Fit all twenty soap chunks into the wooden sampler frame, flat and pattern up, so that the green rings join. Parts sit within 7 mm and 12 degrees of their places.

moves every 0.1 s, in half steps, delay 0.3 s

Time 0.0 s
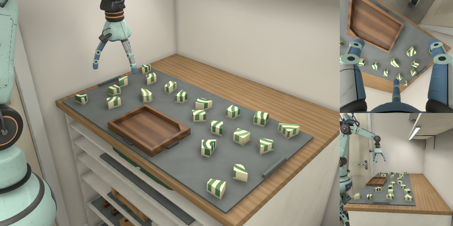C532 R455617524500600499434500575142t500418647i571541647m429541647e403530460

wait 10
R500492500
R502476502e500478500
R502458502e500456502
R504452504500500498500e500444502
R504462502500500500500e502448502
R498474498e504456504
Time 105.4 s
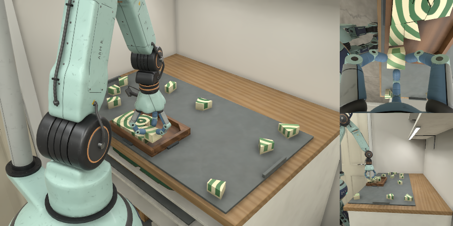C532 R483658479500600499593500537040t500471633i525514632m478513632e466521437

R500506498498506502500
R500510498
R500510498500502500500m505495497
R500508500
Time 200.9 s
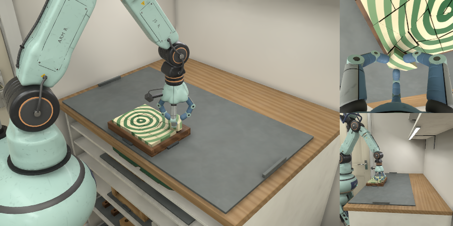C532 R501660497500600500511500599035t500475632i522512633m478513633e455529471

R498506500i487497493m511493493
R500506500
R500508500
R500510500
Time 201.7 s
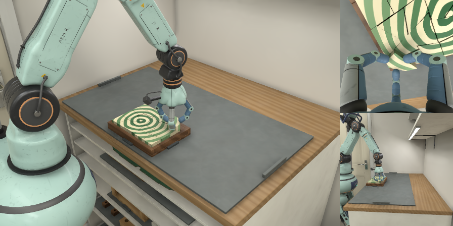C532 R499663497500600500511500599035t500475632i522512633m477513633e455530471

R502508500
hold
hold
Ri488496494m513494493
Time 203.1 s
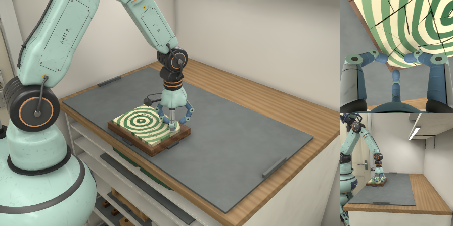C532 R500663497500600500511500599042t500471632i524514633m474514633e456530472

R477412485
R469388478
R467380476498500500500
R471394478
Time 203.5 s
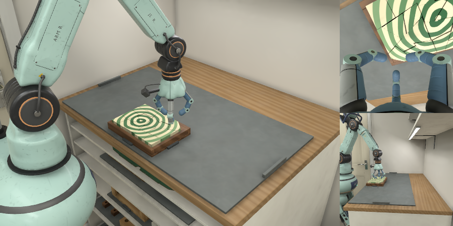C532 R498653496500600500511500599046t500469632i526515633m473515633e449525467

R481428487
R490456493
R498482498
hold
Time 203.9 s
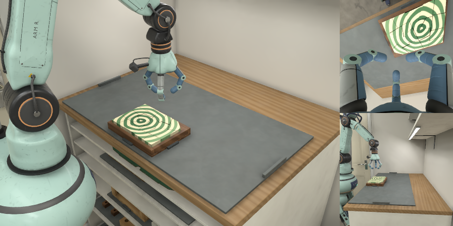C532 R491629491501600500511500599046t500469632i526515633m473515633e430516456

R500500500
hold
hold
hold
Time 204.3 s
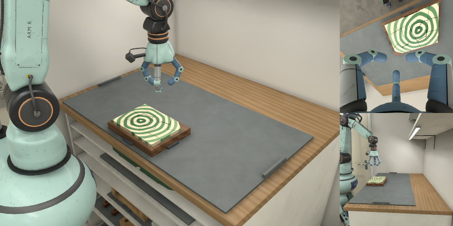C532 R490623490500600499511500599046t500469632i526515633m473515633e426515454

hold
hold
hold
hold
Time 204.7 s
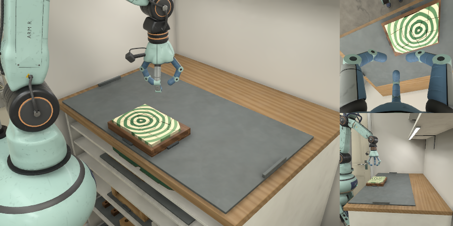C532 R490623490500600499511501599046t500469632i526515633m473515633e426515454

hold
hold
hold
hold
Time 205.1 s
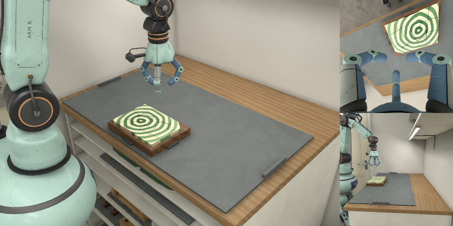C532 R490623490500600499511501599046t500469632i526515633m473515633e426515454

done
